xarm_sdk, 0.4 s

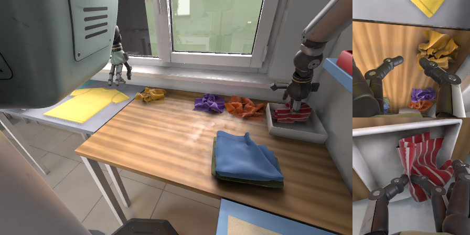R 455 -692 86, 18 -22 -96, 93 -28 24, 0, tips 0 -13 145, 23 78 145, 0 5 147, -23 84 143. L 659 94 162, -3 -10 -99, 96 -29 0, 28, tips 0 24 145, 23 -102 129, 0 -22 146, -23 -103 129. Base. Camera -160 -244 482, 81 8 -58, 6 -100 -5
right.set_servo_cartesian([455.1, -692.2, 86.3, 166.2, 8.9, 71.0])
right.set_gripper_position(0)
right.move_thumb(0.0, -12.8, 144.7)
right.move_index(23.0, 77.7, 145.4)
right.move_middle(0.0, 4.6, 146.7)
right.move_ring(-23.0, 84.0, 143.1)
left.set_servo_cartesian([658.5, 93.7, 161.6, 179.8, 5.9, 73.0])
left.set_gripper_position(192)
left.move_thumb(0.0, 23.9, 144.8)
left.move_index(23.0, -102.4, 129.4)
left.move_middle(0.0, -22.2, 146.4)
left.move_ring(-23.0, -102.6, 129.1)
base.move(0.0, 0.0, 0.0)

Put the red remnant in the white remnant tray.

right.set_servo_cartesian([449.8, -690.2, 84.9, 166.7, 8.6, 71.1])
right.move_thumb(0.0, 17.3, 126.4)
right.move_index(23.0, 77.3, 145.6)
right.move_middle(0.0, -38.0, 112.7)
right.move_ring(-23.0, 89.5, 139.3)
left.set_gripper_position(190)
left.move_thumb(0.0, 24.1, 144.7)
left.move_index(23.0, -101.8, 129.1)
left.move_middle(0.0, -22.4, 146.4)
left.move_ring(-23.0, -102.9, 128.8)
